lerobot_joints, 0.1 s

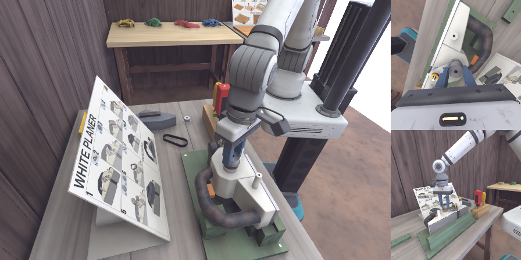R joints -60 33 93 0 55 102, 348 494 167, 0 0 -100, 67 74 0, 33. Torso joints 519. Base. Camera 444 856 537, 0 -78 -63, -100 -3 4
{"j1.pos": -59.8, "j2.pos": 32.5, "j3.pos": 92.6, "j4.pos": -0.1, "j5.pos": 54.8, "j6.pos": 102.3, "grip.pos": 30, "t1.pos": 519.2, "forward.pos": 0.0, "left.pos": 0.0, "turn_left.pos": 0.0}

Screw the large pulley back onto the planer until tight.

{"j1.pos": -59.8, "j2.pos": 32.4, "j3.pos": 93.0, "j4.pos": -0.1, "j5.pos": 54.5, "j6.pos": 131.3, "grip.pos": 0, "t1.pos": 519.0, "forward.pos": -0.1, "left.pos": 0.0, "turn_left.pos": 0.0}
